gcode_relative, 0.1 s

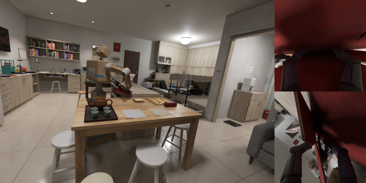R 323 -283 41, 45 80 -39, -77 13 -63, 20, tips 0 -21 148, 0 16 147. L 353 -138 17, 58 -49 -65, 64 77 -1, 72, tips 0 45 146, 0 -44 147. Base. Camera -821 -1670 386, 70 69 -19, 71 -69 9

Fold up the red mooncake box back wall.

T1 G91 G1 X0.0 Y0.0 Z0.0 A0.0 B0.0 C0.0 S4.2
T1 M100 (thumb) 0.0 1.3 -1.1
T2 G91 G1 X0.0 Y0.0 Z0.0 A0.0 B0.0 C0.0 S74.3
